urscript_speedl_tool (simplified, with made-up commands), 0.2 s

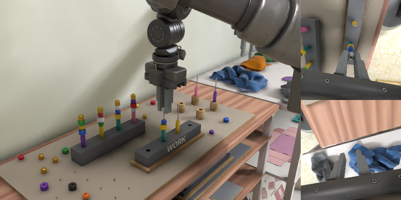R 396 333 1275, 0 100 0, -72 0 69, 25. L 39 361 800, 0 100 0, 69 0 -72, 15. Base. Camera 521, 0 39 92, 100 0 0

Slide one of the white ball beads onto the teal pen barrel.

right: speedl(in_tool([0.000, 0.000, 0.000, 0.00, 0.00, 0.00]), a=5)
right: rq_move(198)
left: speedl(in_tool([-0.002, 0.000, 0.037, 0.00, 0.00, 0.00]), a=5)
left: rq_move(234)
set_base([0.000, 0.000, 0.00])
